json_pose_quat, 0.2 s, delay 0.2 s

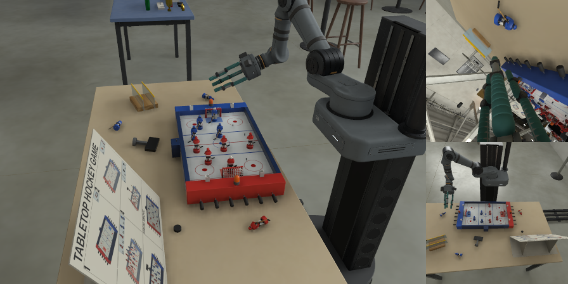R 436 -435 107, 91 -4 -41, -41 -6 -91, 44. Base. Camera 732 943 739, -17 -82 -55, -98 20 1
{"arm": {"position": [0.436, -0.435, 0.107], "rotation": [0.360, -0.605, 0.582, -0.407], "gripper": 0.044}, "base": [0.000, 0.000, 0.000]}

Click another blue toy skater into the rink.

{"arm": {"position": [0.435, -0.470, 0.082], "rotation": [0.307, -0.508, 0.677, -0.435]}}
